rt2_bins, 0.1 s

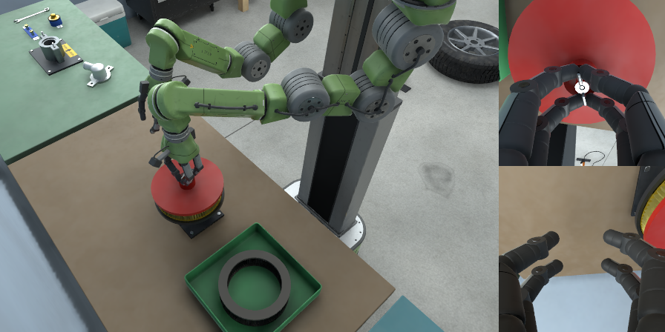R 518 -237 202, 32 -3 -95, 9 100 0, 46, tips 18 -31 146, 18 31 147, -18 31 147, -18 -31 146. L 548 -38 177, 0 0 -100, 20 -98 0, 0, tips 19 3 145, 18 -10 147, -18 -3 145, -18 11 146. Base. Camera 827 555 983, -41 -49 -77, -77 64 0

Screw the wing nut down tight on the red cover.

0 128 128 128 128 128 128 162 128 128 128 128 128 128 128 128 128 128 128 128 128 128 128 130 128 115 255 127 129 129 128 129 127 128 128 128 128 128 128 128 128 128
